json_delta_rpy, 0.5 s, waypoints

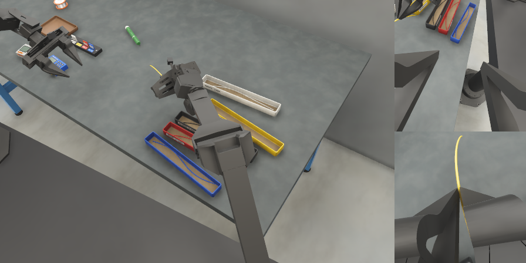R 520 48 92, 34 65 -68, 90 -43 4, 3. L 354 239 217, -5 -83 -56, -100 5 1, 50. Camera -56 -451 850, 47 34 -81, 48 -87 -9

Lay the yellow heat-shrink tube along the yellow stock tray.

{"right": {"position": {"x": -6.8, "y": -78.4, "z": 52.5}, "rotation": {"roll": 5.9, "pitch": -8.3, "yaw": 2.6}}, "left": {"position": {"x": 1.1, "y": -0.9, "z": 0.3}, "rotation": {"roll": 0.0, "pitch": -0.3, "yaw": 0.0}}}
